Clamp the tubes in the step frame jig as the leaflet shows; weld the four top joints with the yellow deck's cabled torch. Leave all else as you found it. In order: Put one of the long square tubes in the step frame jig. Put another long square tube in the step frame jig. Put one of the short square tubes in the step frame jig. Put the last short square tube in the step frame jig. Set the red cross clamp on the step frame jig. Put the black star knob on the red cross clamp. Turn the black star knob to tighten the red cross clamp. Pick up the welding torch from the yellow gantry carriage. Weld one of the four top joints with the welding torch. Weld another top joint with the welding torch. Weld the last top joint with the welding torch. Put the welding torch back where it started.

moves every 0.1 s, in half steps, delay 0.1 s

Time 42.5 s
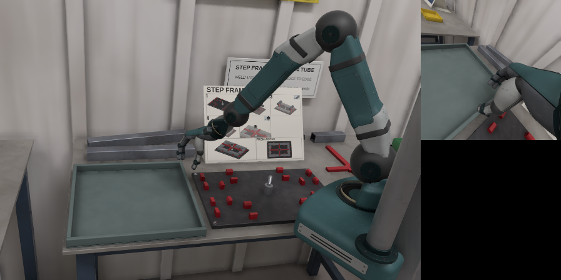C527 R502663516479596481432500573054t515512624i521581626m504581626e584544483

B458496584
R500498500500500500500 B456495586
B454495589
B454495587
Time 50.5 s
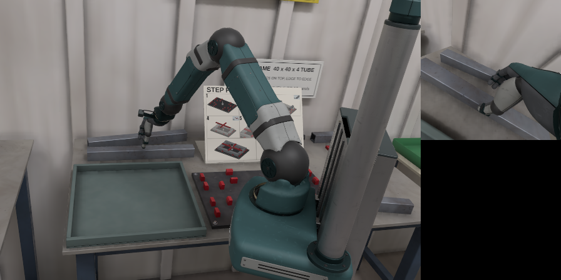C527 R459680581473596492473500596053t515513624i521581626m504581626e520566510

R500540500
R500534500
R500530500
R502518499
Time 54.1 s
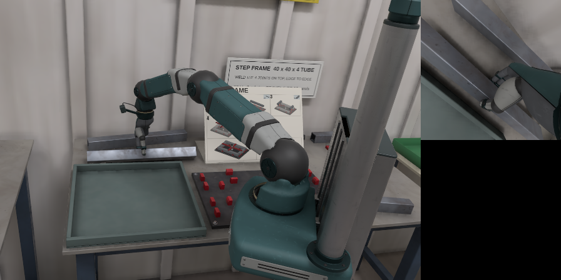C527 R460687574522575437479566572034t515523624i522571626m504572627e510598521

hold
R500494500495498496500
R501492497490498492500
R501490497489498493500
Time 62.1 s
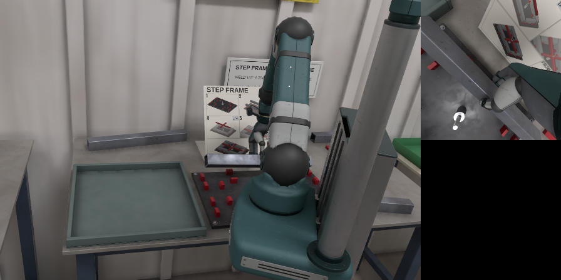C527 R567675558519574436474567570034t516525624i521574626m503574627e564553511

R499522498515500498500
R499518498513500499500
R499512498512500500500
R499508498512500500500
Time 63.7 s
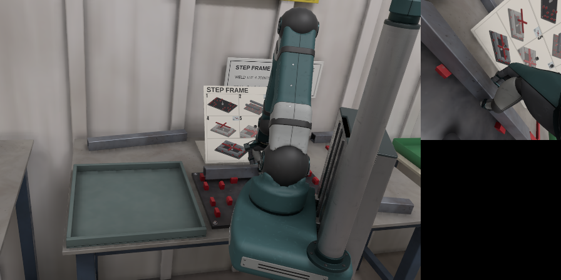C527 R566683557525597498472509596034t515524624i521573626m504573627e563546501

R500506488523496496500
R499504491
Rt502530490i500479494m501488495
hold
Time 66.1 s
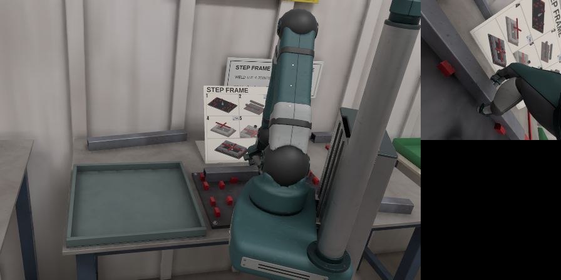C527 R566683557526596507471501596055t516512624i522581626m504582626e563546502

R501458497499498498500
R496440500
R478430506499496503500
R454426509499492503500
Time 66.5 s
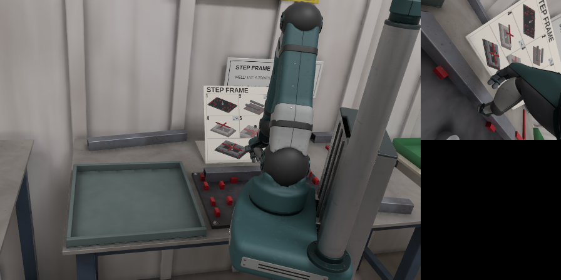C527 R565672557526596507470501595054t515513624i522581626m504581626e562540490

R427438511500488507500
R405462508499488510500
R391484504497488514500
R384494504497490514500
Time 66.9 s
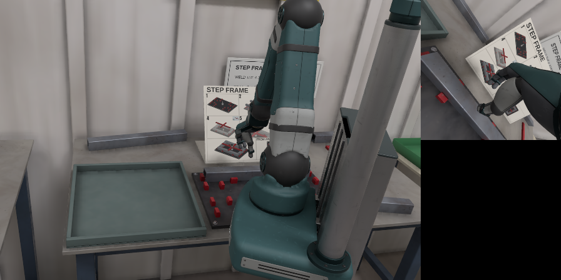C527 R544663559518598508461500592054t515513624i522581626m504581626e557537482

R383498502498490515500
R382500500496490516500
R378500502495492515500
R379500507495492515500
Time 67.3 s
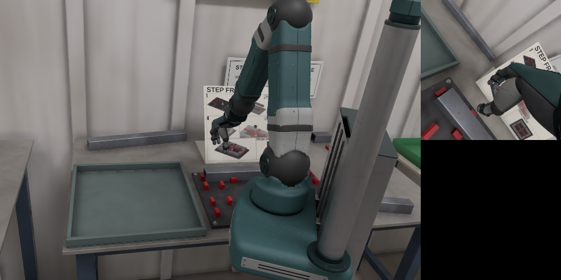C527 R524663559509599506456499590054t515513624i522581626m504581626e551538484

R380500513495494515500
R382502521494496513500
R385502529494496513500
R386502540494498510500
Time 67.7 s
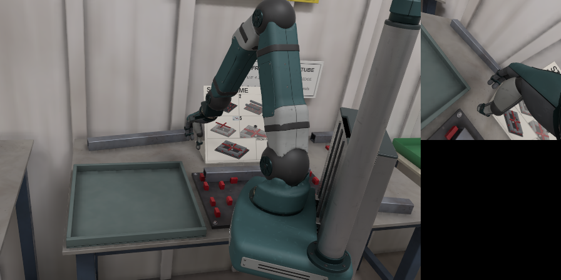C527 R498663564500600501452499588054t515513624i522581626m504581626e543542490

R391502548494500510500
R399504557496502509500
R405504568496502509500
R412504575497504507500
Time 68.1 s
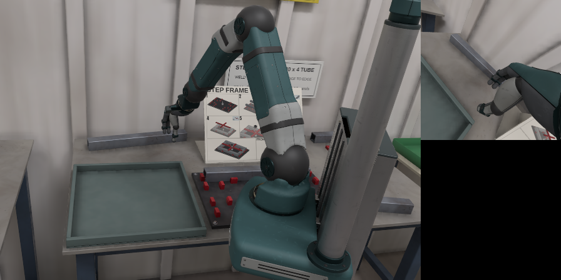C527 R480663575495600498453500588054t515513624i522581626m504581626e533550499

R418504581497504507500
R423504585499506505500
R425504586499506505500
R427506585499506505500
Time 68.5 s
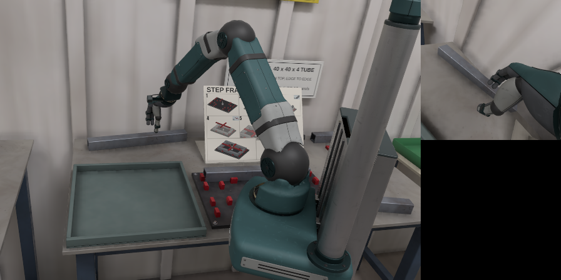C527 R463663592491599495456501590054t515513624i522581626m504581626e524562509

R437506574500504504500
R451504559500504504500
R469502537
R487502517
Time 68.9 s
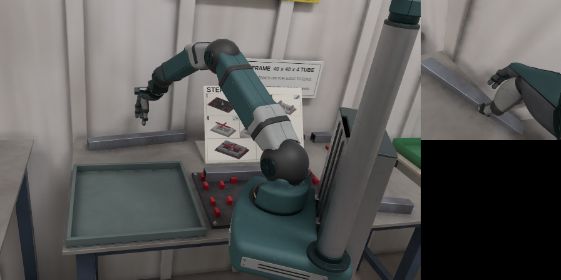C527 R452664604489599494458501591054t515513624i522581626m504581626e519575516

hold
hold
hold
hold
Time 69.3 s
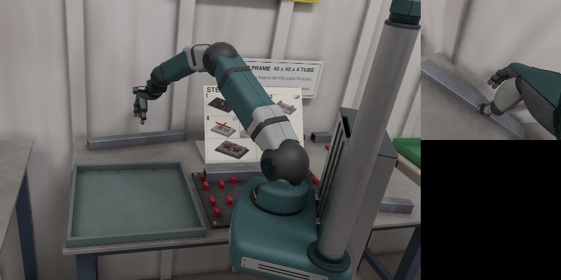C527 R452664605489599494458500591054t515513624i522581626m504581626e519576516

hold
R499502503
hold
hold
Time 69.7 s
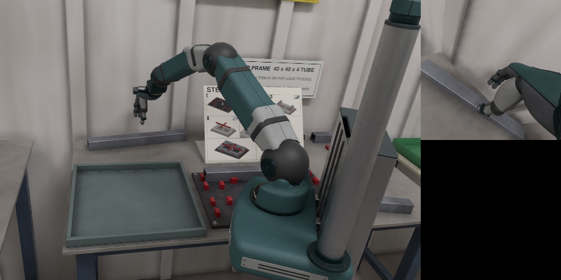C527 R452664605489599494458500591054t515513624i522581626m504581626e519576517

hold
R501516502
R500534507
R499556510
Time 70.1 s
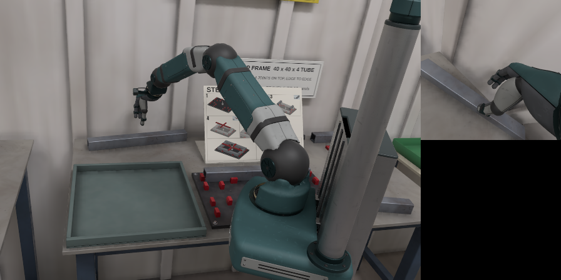C527 R452668606489599494458500591054t515513624i522581626m504581626e518578518

R500566507
R500568504
R499560503
R500548500
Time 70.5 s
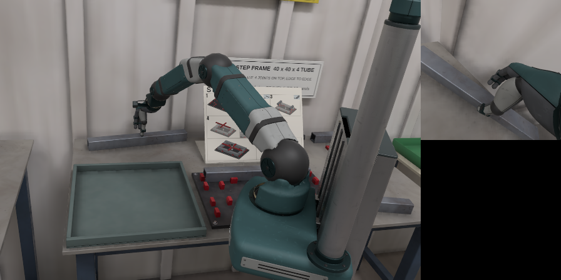C527 R452681607489599494458501591054t515513624i522581626m504581626e516586521

R500536500
R500530500
R500528500
R500518500
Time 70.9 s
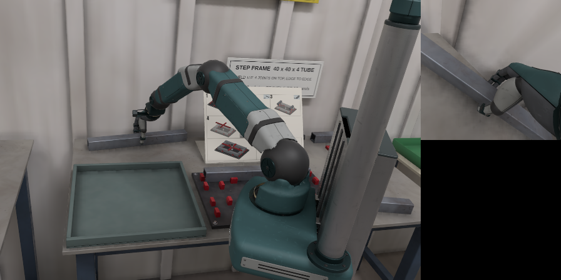C527 R452688607489599494458500591054t515513624i522581626m504581626e515591522

hold
hold
hold
R501500497t500505500i500495500m500495500
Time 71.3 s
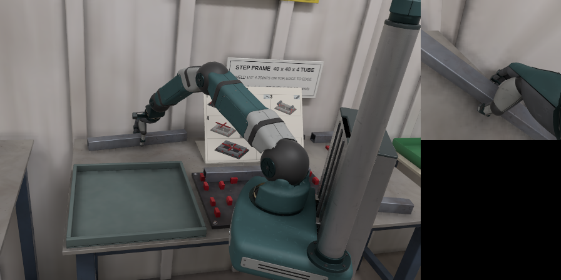C527 R452689607489599495458500591053t515513624i522581626m504581626e515591522

hold
R501500497501500502500t500505500i500494499m500495499
R500500500t500504500i500493500m500495500
Rt500504500m500495500
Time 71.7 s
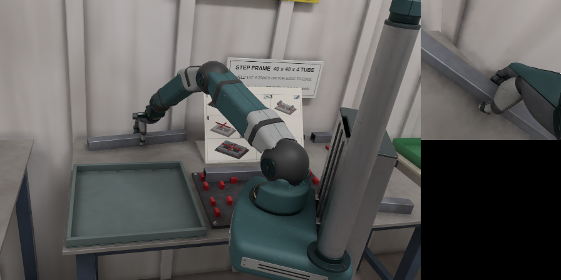C527 R452689607488599495459499591041t515519624i522574626m504574625e515591522

Rt500504500i500501500m500501500
R501500495t500504500
R504500491t500504500
R504498484498502501500t500504500
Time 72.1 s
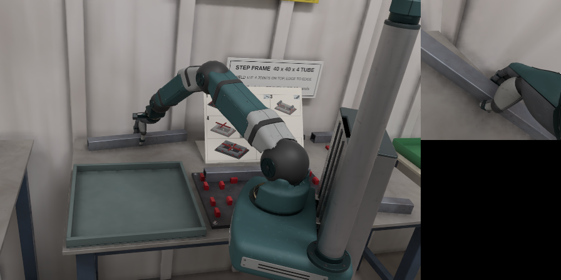C527 R452689606488599495459500591040t515523624i522578626m504578626e515590522

R506498475498504504500t500504500
R510500462499506505500t500504500i499499500m500499500
R514500452497508507500t500503500i499499499
R516498449491510505500t500503500m500499499
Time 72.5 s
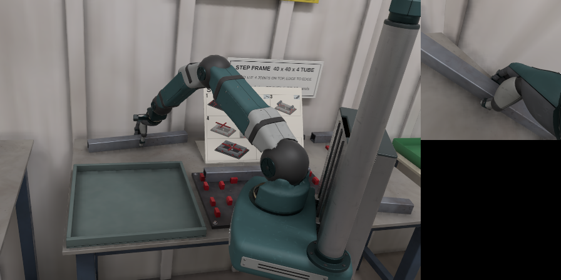C527 R454689599484599494462499593039t515527624i521580626m504581626e516584520

R515498447485510502500t500503500i500499500
R514496445480510498500i500499500m500499499
R512496446477508493500t500499500
R511496452475506489500t501509497i500491499m500494499
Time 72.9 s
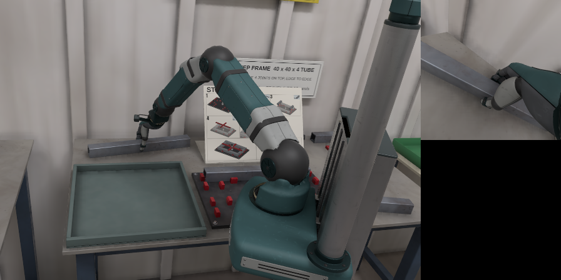C527 R457688588485597482469513594039t515529624i521582625m504584625e517577516

R508496455473504486500t502520493i500484498m500490498
R507498461472504484500t503527490i499479497m500487498
R505498465473502481500t503526490i499480497
R503500470473500481500
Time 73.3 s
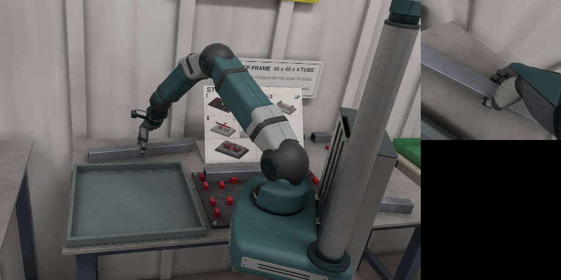C527 R459687581493594467473530591036t515530624i521580625m504582625e516577515

R503500473473496479500
R500502477473494479500
R499504479473494479500
R500504484473492479500
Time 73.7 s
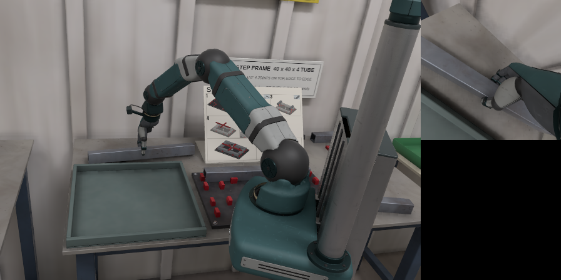C527 R460686576509586449476551583036t515530624i521580625m504582625e513583517

R498504485473492479500
R499504487474492480500
R498504489478492483500
R500502493483494487500
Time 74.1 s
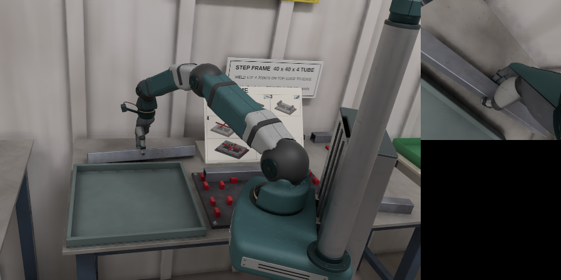C527 R460686574520576439479565573036t516530624i521580625m504582625e510596520

R500498493484494489500
R501494490487494489500
R501488490489496493500
R504482491492496495500
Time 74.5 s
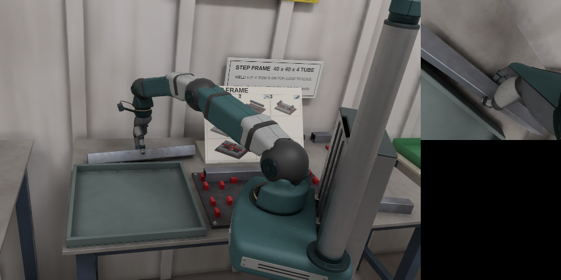C527 R460685572527569433481572567036t516532624i521581625m504583626e508605521

R504474491495498496500
R505462488t502523491i500477496m500486497
R503454486
R503450486
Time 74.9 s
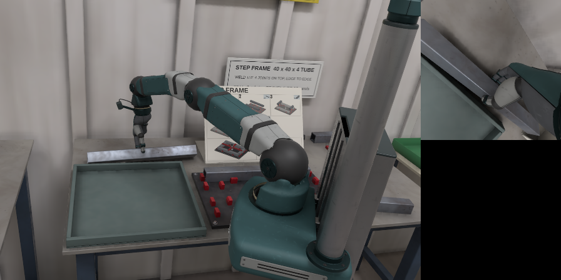C527 R461680570529567432482574565035t516534623i521583626m504584626e508600520

R503446486503500501500
R502450487
R502458487
R502476492
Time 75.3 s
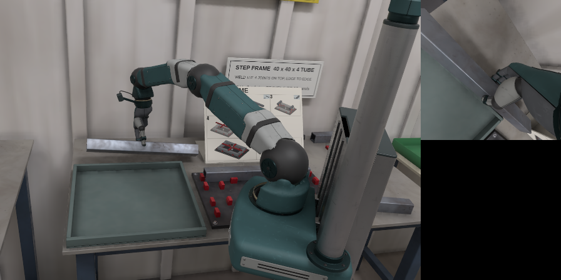C527 R461672567529568432482573566035t516534623i522583626m504584626e509591518

hold
hold
hold
hold
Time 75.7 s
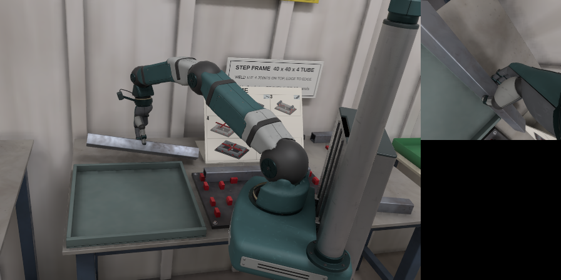C527 R461672567529568432482573565035t516534623i522583626m504584626e510590518

hold
R499488498
R501488497
R501488497
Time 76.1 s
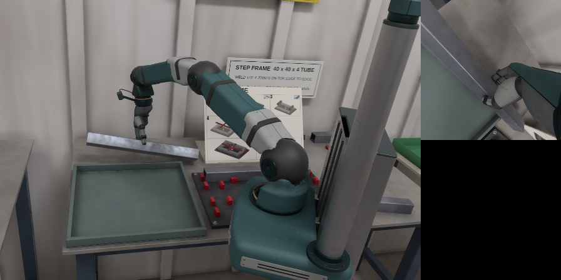C527 R461671566529568432482573565035t516534623i522583626m504584626e510590518

hold
hold
R525482504495500496500
R549476508490498494500
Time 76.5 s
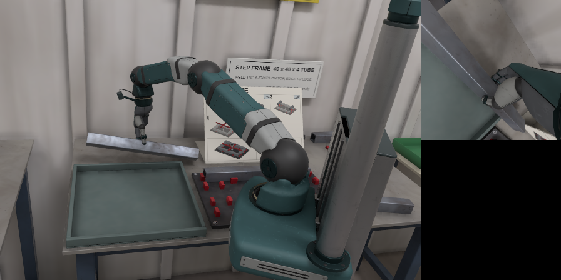C527 R463671566530567432482574564035t516534623i522583626m504584626e510589518

R542486519493498497500
R514504527502496503500
R492520530506496506500
R490524529509496507500
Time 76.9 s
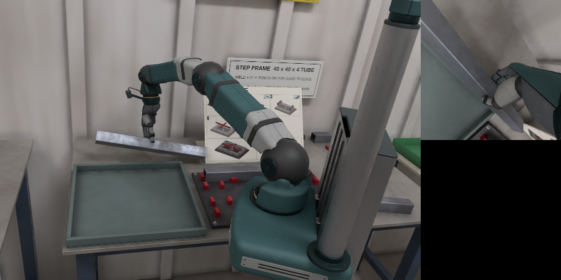C527 R467673572530567432479574564035t516534623i522583626m504584626e512593521

R495522524510498508500
R498520520512498509500
R498518513515500510500
R500516504516502511500
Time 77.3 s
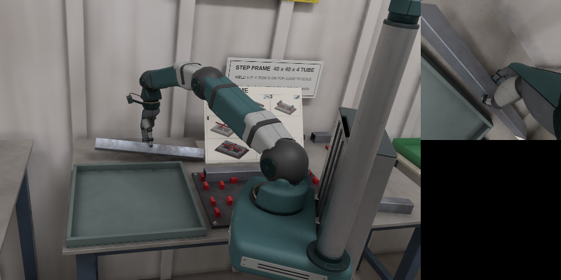C527 R466680576526574438475567569034t518534623i521583626m503583626e513594522

R503508498520504514500
R506500494524506516500
R507498491526508517500
R506500490525508518500t500523490i499477496m501489497
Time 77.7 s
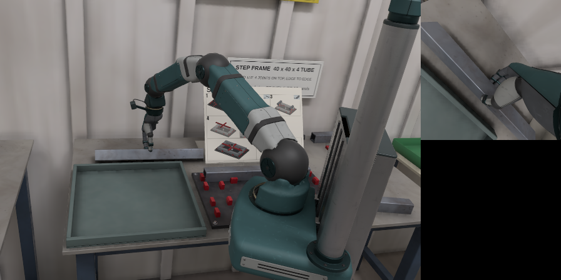C527 R467682575514585450471552580034t518532624i521582626m503581625e516580518

R507504491525508518500
R507508491525510518500
R507510491523510519500t500527489i500481497m500493499
R505514492523510519500
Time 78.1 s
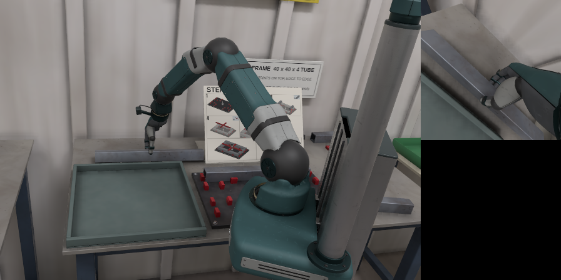C527 R467683574501593463471536589034t518529624i521579625m504578624e519570513

R505518492522512522500t500527489i500484497
R505524492522514522500
R502528492521514524500
R500528493519514524500
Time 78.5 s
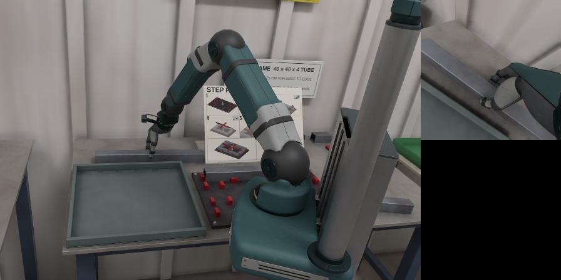C527 R467686573479596482475513596035t517527624i522576625m504577624e521565510

R500524496511510514500t502531488i499487498m500496499
hold
Rt503529489
hold
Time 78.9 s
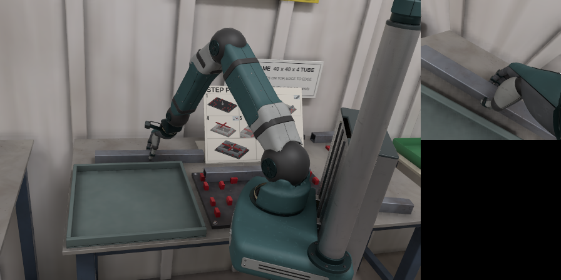C527 R467686572474596486478508597035t516528624i522577625m504578624e522565510

R499494503500500500500
hold
Rt505531488m500495500
hold
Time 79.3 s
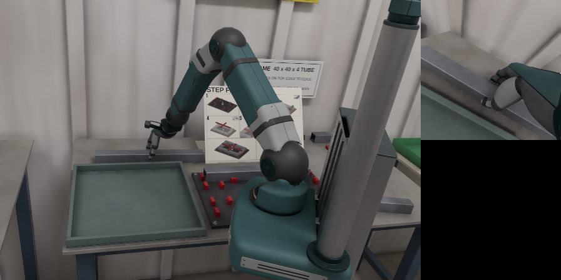C527 R467686573474596487478507597035t516529624i521578625m503579625e522564509

hold
Rt505529488i499484497m501493498
R501492502500500500500
hold
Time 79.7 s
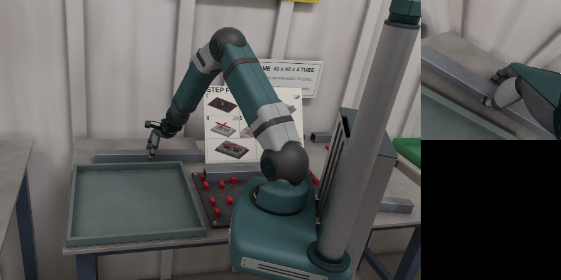C527 R467686573474596487478507597035t517530624i521579625m504580625e522564509

hold
hold
hold
R502490499
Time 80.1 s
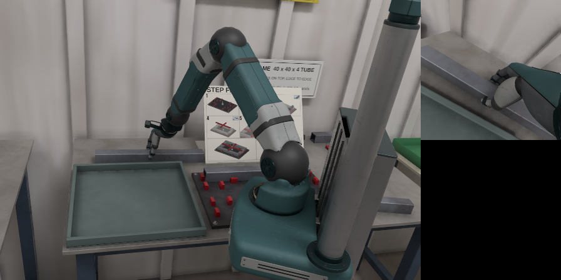C527 R467686573474596487478508597035t517531624i521580625m504580625e522564509

hold
hold
hold
R500500500t504521492i499486498m500494499
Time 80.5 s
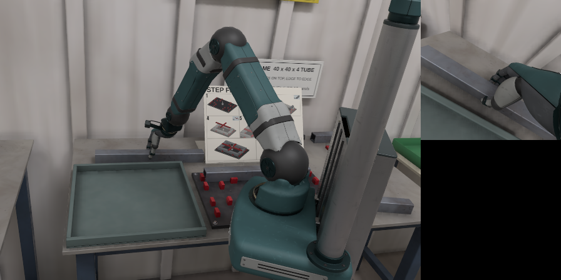C527 R467685573474596487478508597035t517531624i521580625m504581625e522564509

Rt501507498i500495500m500498500
Rt500499500i500501500m500501500
Rt500497500i500503500m500503500
Rt500496500i500505500m500505500
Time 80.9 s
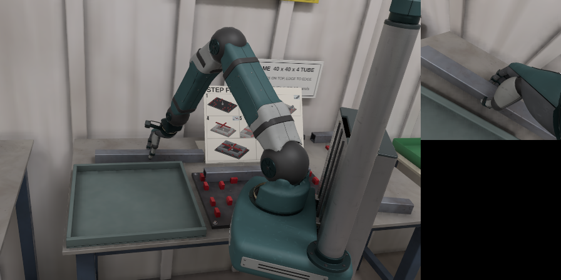C527 R467685573474596487478507597039t516528624i521582625m504582625e522564509

Rt500477500i500514500m500513500
Rt499478500i500509500m500508500
Rt499485500i500502500m500501500
Ri500495500m500495500
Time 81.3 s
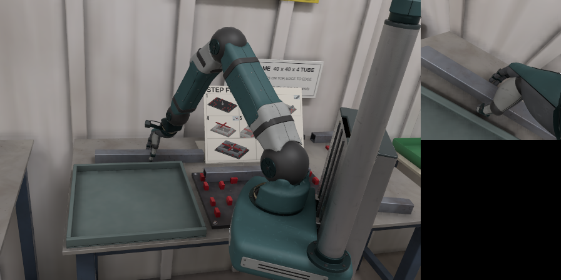C527 R467685573474596487478507597070t516507624i521592626m504591625e522564509

hold
hold
hold
hold
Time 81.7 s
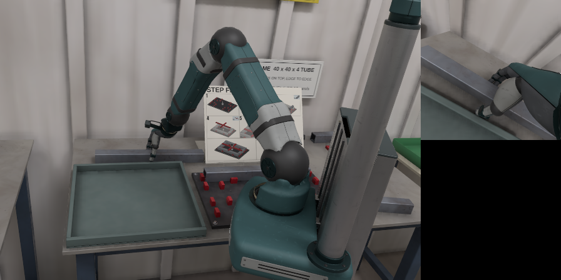C527 R467685573474596487478507597066t515506625i521588626m504587625e522564509

hold
R501502502497500499500
R499502503496500498500
hold
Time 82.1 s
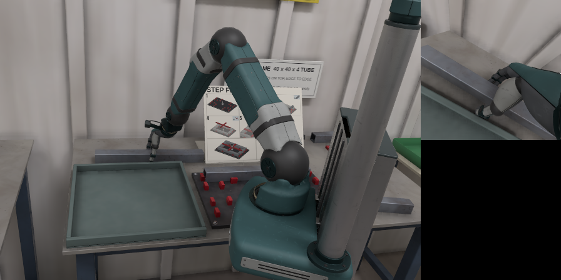C527 R467686573475596485478509597066t515506625i521588626m504587625e522564509

hold
hold
R501516502505500504500t500504500i500496500m500495500
R499532503510502508500
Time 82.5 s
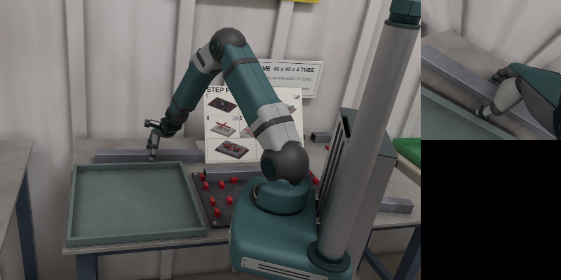C527 R467687573474596486478508597064t515507625i521587626m504586625e522565510

R501532502512502509500t500504500i500496500m500495500
R502518503511500507500t500504500i500496500m500496500
R502518499505500504500t500504500i500496500
R501522497t500502500i500499500
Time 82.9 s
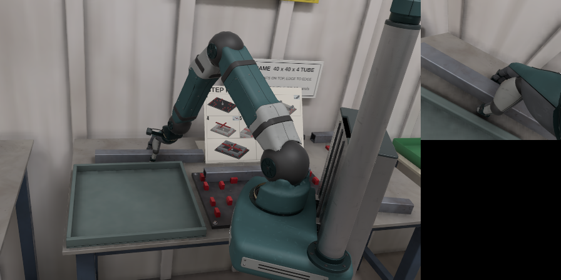C527 R467690575469595495478498598052t516513625i521581626m505578624e521568512

Rt500510499i500494499m500497501
R501520495t501518498i500489499m499495501
Rt500513498i500491499m499496501
Rt500506499m499494501
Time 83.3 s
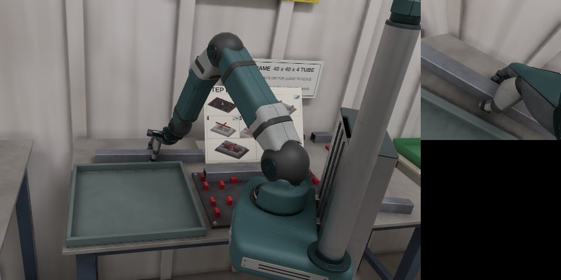C527 R467690575468595495478497598039t516521624i521573625m506577623e521568512

R499516494t500503500i500498500m499495501
R500504496t500501500i500499500m499498500
R500492496t500499500i500502500m500501500
R501490497t500497500i500503500m500504500
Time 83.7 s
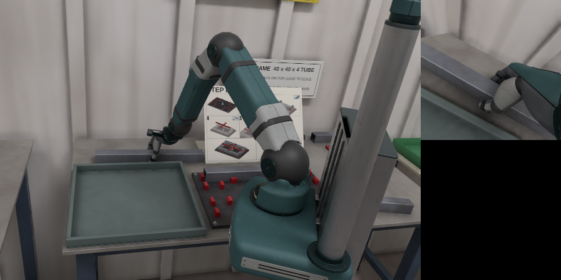C527 R468690575469595494478499598040t516520624i521574625m505576623e521567511

Rt500496500i500504500
R499496498m500501500
R498498501500500500500t500497500i500503500
Rt500497500i500503500m499500501
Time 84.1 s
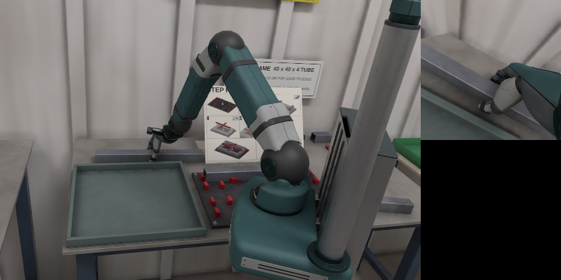C527 R468689574469595493478500598047t516517624i521578625m506579623e521567511

Rt499497500i500503500m499501501
Rt499505500i500495500m499497501
Ri500495500m499496501
Ri500495500
